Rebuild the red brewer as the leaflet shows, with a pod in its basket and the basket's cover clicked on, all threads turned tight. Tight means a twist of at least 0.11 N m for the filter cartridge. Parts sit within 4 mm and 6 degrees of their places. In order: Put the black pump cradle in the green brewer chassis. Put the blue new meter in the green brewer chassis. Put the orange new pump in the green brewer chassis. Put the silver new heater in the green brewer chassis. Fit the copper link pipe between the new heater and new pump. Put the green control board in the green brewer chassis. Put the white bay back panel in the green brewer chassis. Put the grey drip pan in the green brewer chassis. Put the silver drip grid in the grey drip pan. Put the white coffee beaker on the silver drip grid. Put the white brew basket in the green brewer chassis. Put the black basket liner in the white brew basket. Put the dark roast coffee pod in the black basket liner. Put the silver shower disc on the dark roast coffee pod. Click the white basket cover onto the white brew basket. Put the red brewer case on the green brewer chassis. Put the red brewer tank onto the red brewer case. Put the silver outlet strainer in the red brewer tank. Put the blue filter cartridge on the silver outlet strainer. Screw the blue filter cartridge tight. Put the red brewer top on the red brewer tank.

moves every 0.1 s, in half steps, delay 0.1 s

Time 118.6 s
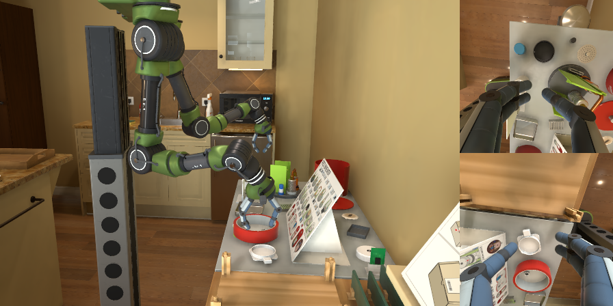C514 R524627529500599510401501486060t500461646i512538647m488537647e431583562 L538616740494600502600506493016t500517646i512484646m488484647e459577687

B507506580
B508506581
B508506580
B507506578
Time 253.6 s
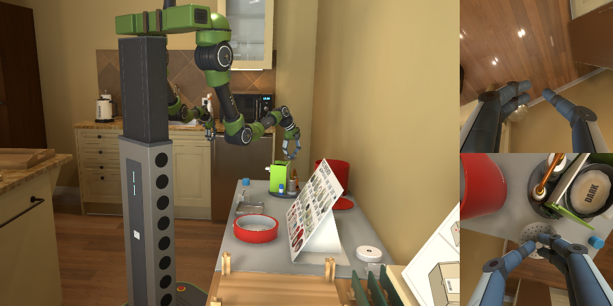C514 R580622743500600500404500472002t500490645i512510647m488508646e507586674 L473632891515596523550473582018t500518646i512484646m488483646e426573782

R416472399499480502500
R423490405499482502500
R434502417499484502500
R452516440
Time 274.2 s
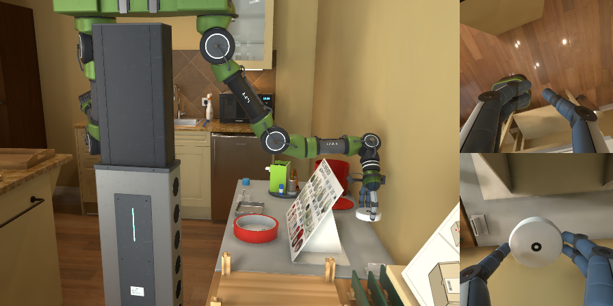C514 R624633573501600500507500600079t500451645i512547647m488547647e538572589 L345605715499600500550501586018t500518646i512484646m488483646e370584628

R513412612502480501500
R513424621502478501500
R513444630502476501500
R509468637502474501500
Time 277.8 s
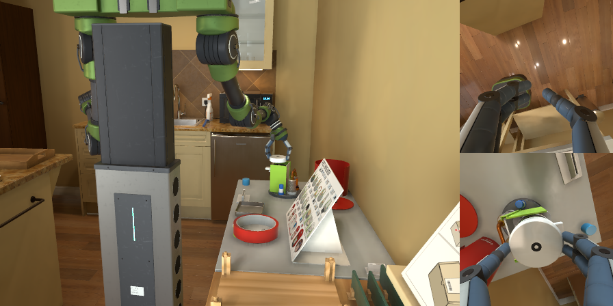C514 R562622723500600501410500543079t500451645i512547647m488547647e513559650 L345605714499600500550500586018t500518646i512484646m488483646e370584628

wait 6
R502498496
hold
hold
hold
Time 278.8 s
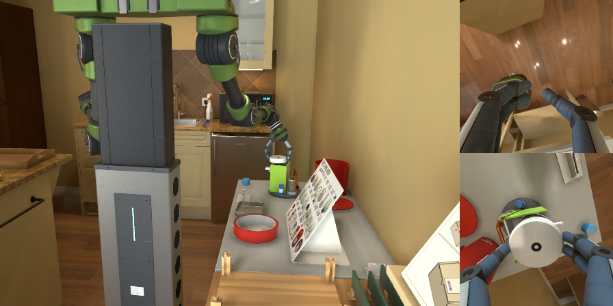C514 R562622723500600501410500544079t500451645i512547647m488547647e513559650 L345605715499600500550500586018t500518646i512484646m488483646e370584628

R502498496
R504500496
R505502494499500502500
R505506494
R504512496
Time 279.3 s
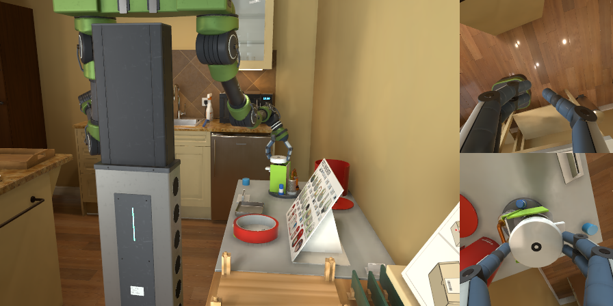C514 R563623723500600501410500544079t500451645i512547647m488547647e514559650 L345605715499600500550500586018t500518646i512484646m488483646e370584628

R502518496
R499518497
R499514497
hold
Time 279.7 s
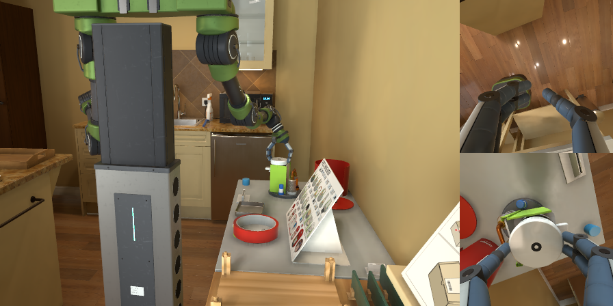C514 R563626722499600500410499544079t500451645i512547647m488547647e514558651 L345605715499600500550500586018t500518646i512484646m488483646e370584628

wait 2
Rt500512500i500491500m500492500
R499496497t500504500i500497500m500497500
R499494497t500499500i500501500m500501500
Rt500498500i500502500m500502500
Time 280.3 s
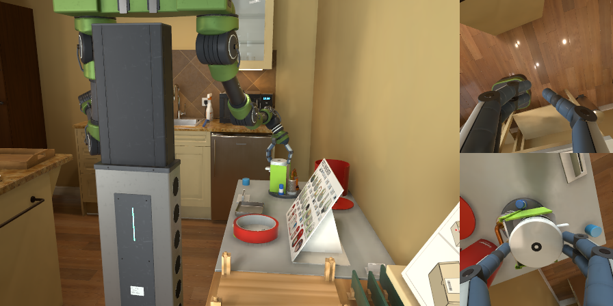C514 R563626722499600500410499544081t500450645i512548647m488548647e514558651 L345605715499600500550500586018t500518646i512484646m488483646e370584628

Rt500497500i500503500m500503500
Rt500496500i500504500m500504500
Rt500497500i500503500
hold
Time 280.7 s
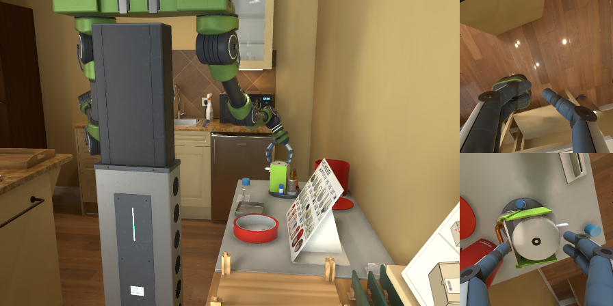C514 R563626722499600500410499543087t500447645i512551647m488551647e514558651 L345605715499600500550500586018t500518646i512484646m488483646e370584628

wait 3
Rt500509500i500492500m500492500
Rt500513500i500488500m500488500
Rt500512500i500488500m500488500
Rt500512500i500488500m500488500
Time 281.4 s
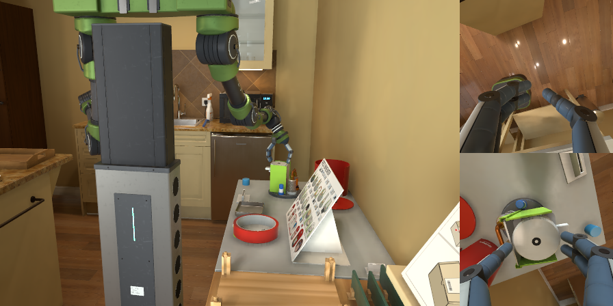C514 R563626722499600500410499544069t500457645i512542647m488543647e514558651 L345605715499600500550500586018t500518646i512484646m488483646e370584628

Rt500504500i500497500m500498500
Rt500515498i500489499m500489499
Rt500504500i500495500m500495500
Rt500513498i500489499m500489499
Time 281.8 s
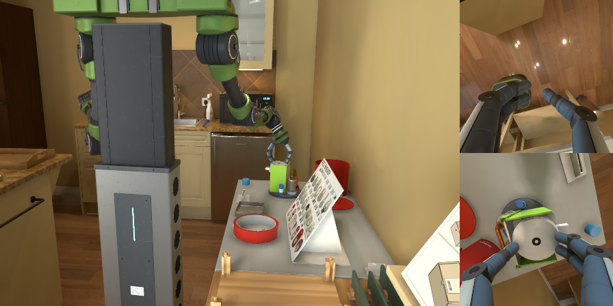C514 R563626722499600500410499544050t500467645i512534646m488535646e514558651 L345605715499600500550500586018t500518646i512484646m488483646e370584628

Rt500497501i500500501m500499500
Rt500497501i500501500m500501500
hold
R499498497498500499500
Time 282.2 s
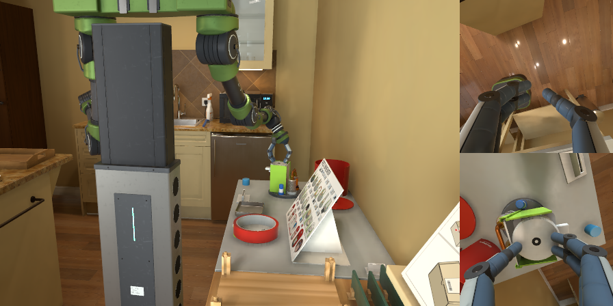C514 R563626722499600500410499544047t500468645i512531647m488531646e514558651 L345605715499600500550500586018t500518646i512484646m488483646e370584628

R499504497i500501500
R499510497
R499516497
R501520498
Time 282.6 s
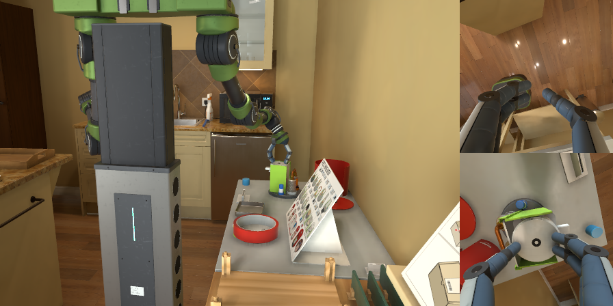C514 R563627722500600499410500544049t500467646i512532646m488532646e514557651 L345605714499600500550500586018t500518646i512484646m488483646e370584628

R500526496
R502530496
R502530496m500501501
R502530496i500501501
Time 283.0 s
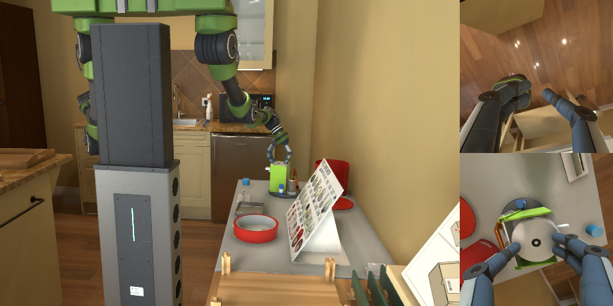C514 R563627722500600500410500544049t500466645i512532646m488532646e515556652 L344605714500600500550500586018t500518646i512484646m488483646e370584628

hold
hold
R502518496i500501502 L504498513502496501500
R502504496 L501498530503492499500
R502476496m500501502 L494498560506484496500
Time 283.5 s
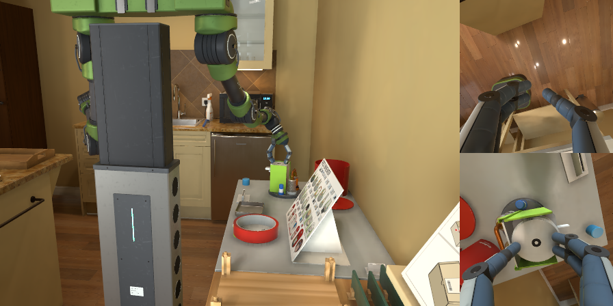C514 R563627722500600500410500544049t500466645i512532646m488532646e515556652 L344605715500600500549500587018t500518646i512484646m488483646e369584629

R500446496500498500500 L489498584509478496500
R495418484501494498500 L484498602513472493500
R485410463501488498500i500500499m500499499 L480496611516468495500
R471430434500478500500i500499499 L477496616518466496500
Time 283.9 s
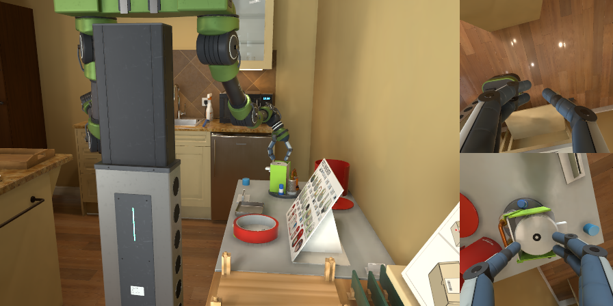C514 R563619722500600500409500542050t500466646i512533648m488534648e513561648 L343605730502600505538495592018t500518646i512484646m488483646e366581638

R461456409500470500500 L477496621518466496500
R453482389498462499500 L480500624518466496500
R450494378498456499500 L481504625517466497500
R448500373497454501500 L481522621518466500500
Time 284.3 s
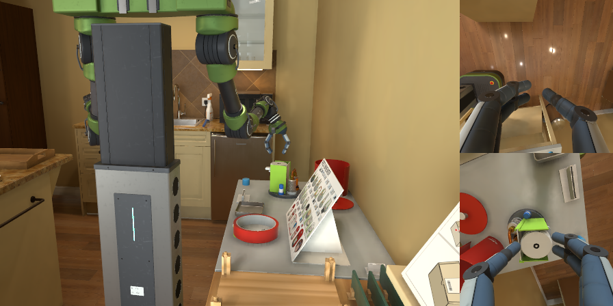C514 R557611708501600500403501526049t500466646i512533647m488532647e506575631 L339605750503599514519485597018t500518646i512484646m488483646e363576649

R447500370499452502500 L482540614518466500500
R447500370499452502500 L485562605516470499500
R447500370500454500500 L486572594515472501500
R447500370498454499500 L489568575513478502500
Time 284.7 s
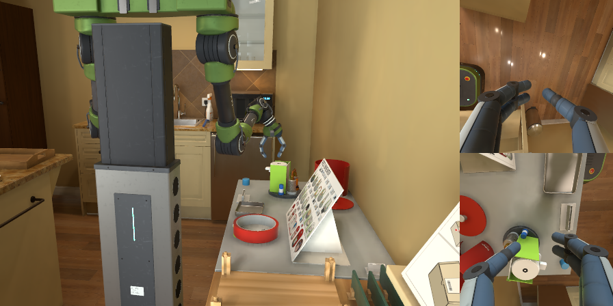C514 R549611689500600500400500502049t500466646i512533647m488532647e499583614 L336611768501598522502478598018t500518646i512484646m488483646e363572657

R446500372498454499500 L493554555510484503500
R449500375499456502500 L496530529
R453498384499458502500 L499514511
R464498408500466500500
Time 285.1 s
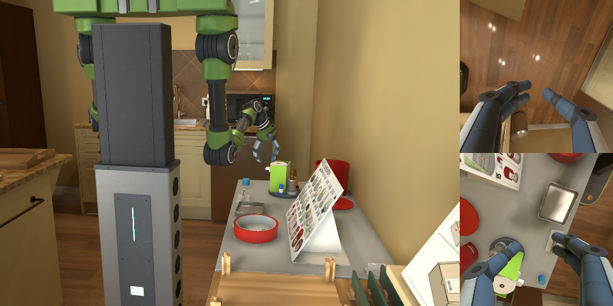C514 R539611666501600500404501473049t500466646i512533647m488532647e486587585 L335621779498596527492473596018t500518646i512484646m488483646e362566664

R473500435500476500500 L501500498
R485500463
hold
hold
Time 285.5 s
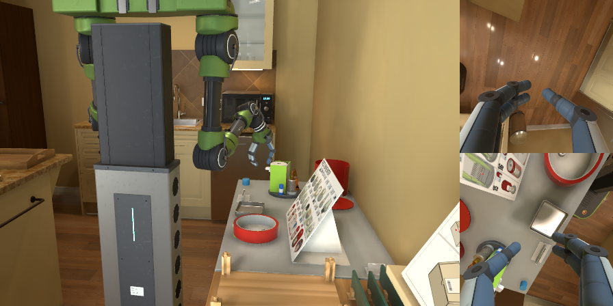C514 R534611656501600500408501460049t500466646i512533647m488532647e482586576 L335621779498596527492473596018t500518646i512484646m488483646e362566664

hold
hold
hold
hold
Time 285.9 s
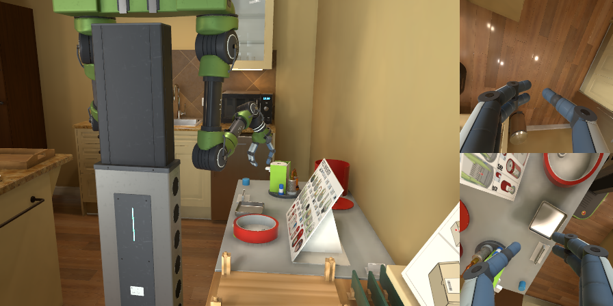C514 R534611656501600500408500460049t500466646i512533647m488532647e481586576 L335621780498596527492473596018t500518646i512484646m488483646e362566664

hold
R501502498 L504498497
hold
L504496497
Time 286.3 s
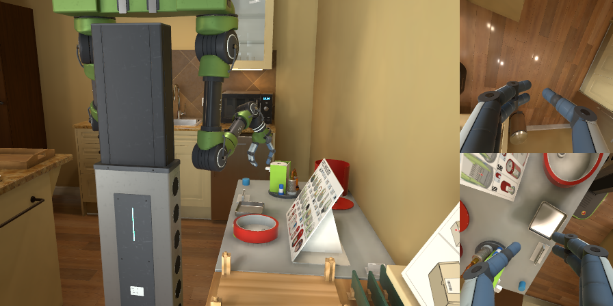C514 R534612655501600500408500460049t500466646i512533647m488532647e481586576 L335621779498596527492473596018t500518646i512484646m488483646e362566664

R502500496
hold
hold
hold
B500500498
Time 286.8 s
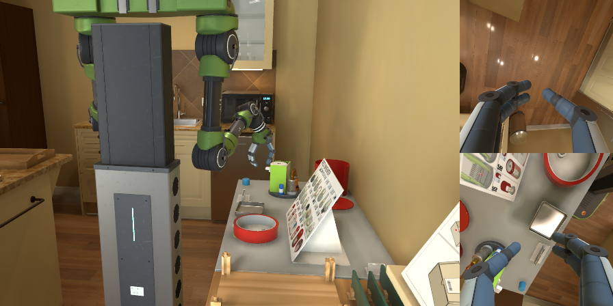C514 R534612655501600500408500460049t500466646i512533647m488532647e481586576 L335621779498596527492473596018t500518646i512484646m488483646e362567664

B500501494
B501503487
B501504479
B502505471
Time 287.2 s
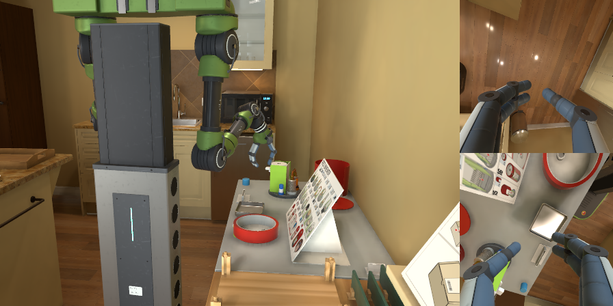C514 R536612653500600500407500462049t500466646i512533647m488532647e481586575 L340621782499596528495472596018t500518646i512484646m488483646e363567666

B502507465
B503508458
B503509451
B503510445
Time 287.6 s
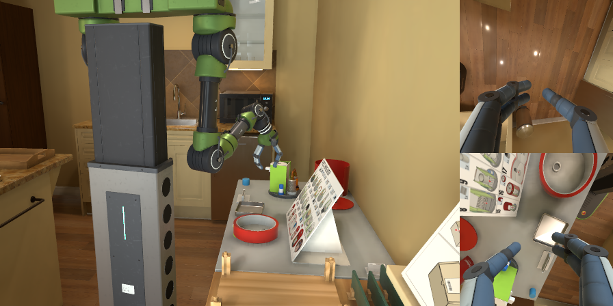C514 R541612642501600500404500473049t500466646i512533647m488532647e478586571 L360621792502596527505473596018t500518646i512484646m488483646e370567673

B503511440
B504511435
B505512430
B505514426
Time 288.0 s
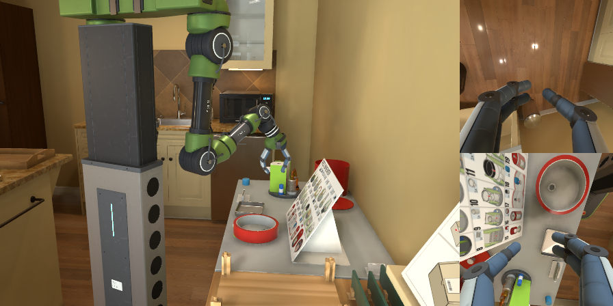C514 R546612623500600500400500491049t500466646i512533647m488532647e472586565 L396621804507596527523473593018t500518646i512484646m488483646e383567685

B505514423
B505514420
B505515417
B506516415
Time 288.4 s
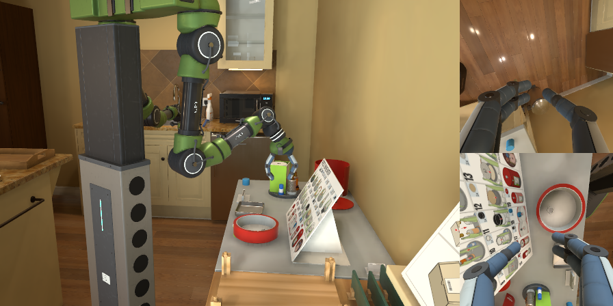C514 R548612599500600500401500514049t500466646i512533647m488532647e463586560 L444621809513596524544473586018t500518646i512484646m488483646e403566696

B506516414
B506515414
B505515414
B506515415
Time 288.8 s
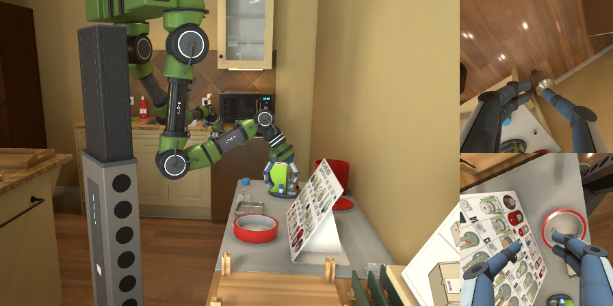C514 R543612572500600500408500539049t500466646i512533647m488532647e451586556 L496621802518596520564473572018t500518646i512484646m488483646e428566703

B506515416
B505515418
B505514421
B505514425
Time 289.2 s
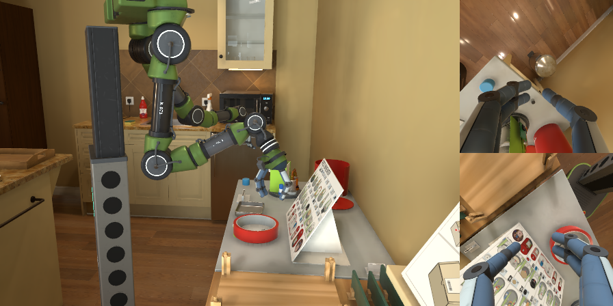C514 R533612548500600500420500560049t500466646i512533647m488532647e439586555 L543621783523596515580473554018t500518646i512484646m488483646e453567703

B505513429
B504512433
B504511438
B503510443
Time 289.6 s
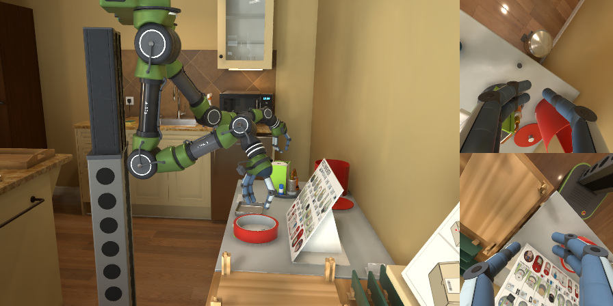C514 R519612531500600500434500575049t500466646i512533647m488532647e429586557 L578621758525596510589473536018t500518646i512484646m488483646e474567698

B503509449
B503508456
B502507462
B501506469
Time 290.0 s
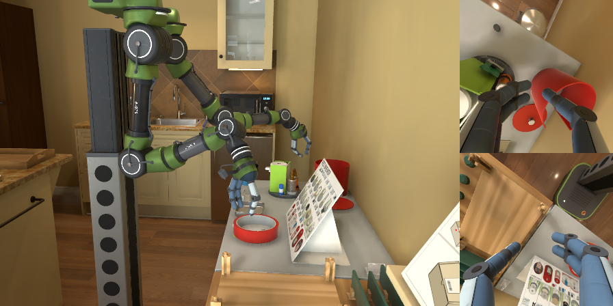C514 R508612520500600500446500584049t500466646i512533647m488532647e422586560 L599621737527596507593473523018t500518646i512484646m488483646e488567692

B501505476
B501503484
B501501491
hold
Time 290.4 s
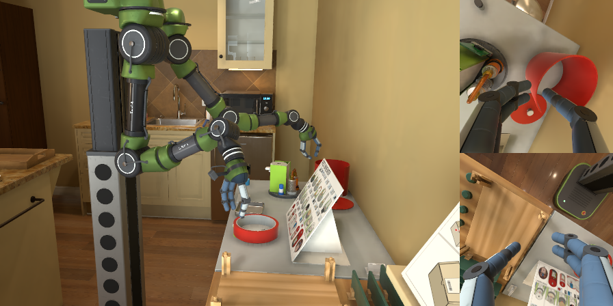C514 R502612516500600499451500587049t500466646i512533647m488532647e418586561 L607621726527596505595473517018t500518646i512484646m488483646e495567688

hold
hold
hold
L500498496
L505500489500502500500
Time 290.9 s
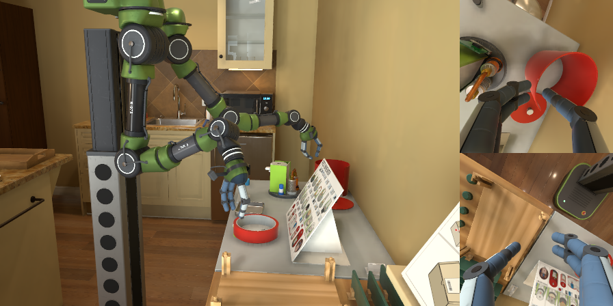C514 R502612516500600500452500587049t500466646i512533647m488532647e418586561 L607621726527596505595473517018t500518646i512484646m488483646e495567688

L511500483
L513500479500504500500
L512500481
L510500485
